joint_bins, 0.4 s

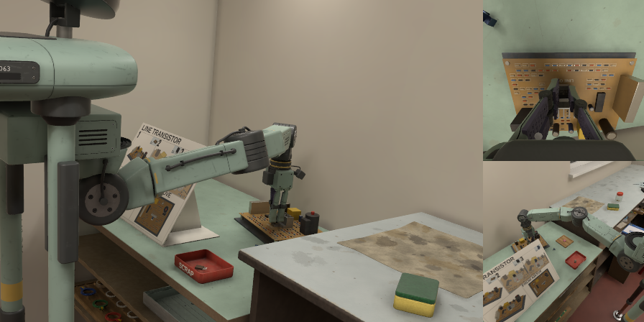R joints 11 102 -105 52 -71 86 53, 880 168 60, 0 1 -100, 24 97 1, 15. Torso joints 595. Base. Camera -255 -1034 595, 62 75 -22, 78 -62 8

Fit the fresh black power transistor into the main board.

128 128 128 128 128 128 128 64 128 128 128 128
